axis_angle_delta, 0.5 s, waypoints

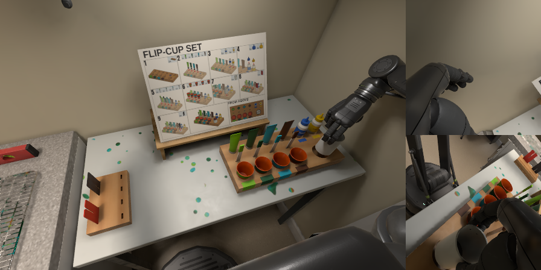R 319 -563 133, 0 0 -100, -28 96 1, 49, tips 15 14 124, 24 79 125, 7 78 125, -10 42 56, -22 42 51. L 583 91 513, 0 0 -100, -100 0 0, 96, tips 15 12 123, 21 -106 124, 4 -106 125, -13 -107 122, -28 -104 102. Base. Head -17 50. Camera 70 -26 618, 61 -19 -77, -29 -96 0

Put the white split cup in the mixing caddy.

right position: 0.1 0.1 -0.6; rotation: -0.62 -0.19 0.76 0.8; gripper: 3.5; thumb: 0.1 2.1 -0.4; index: -0.1 -1.1 -0.2; middle: 0.0 -1.1 -0.3; ring: 0.0 -0.1 0.1; little: 0.1 -0.1 0.1
left position: -0.1 0.1 0.0; rotation: 0.61 0.78 -0.13 0.2
base: 0.0 0.0 0.0
head: 0.0 -0.1
